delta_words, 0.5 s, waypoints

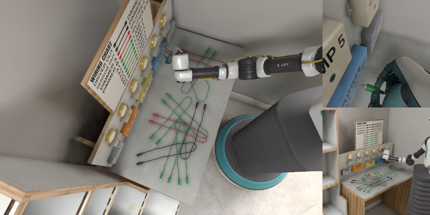R -31 1144 616, -48 87 5, 42 18 89, 1, tips 18 35 106, 18 56 108, 6 45 62, -11 43 56, -22 42 51. Base. Camera 1985, -6 96 29, 100 6 0

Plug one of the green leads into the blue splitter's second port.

R left 11 up 5 away 4 tipaway 0 close 1t500504498i501495497m500500500r500500500l501499501 B500500500
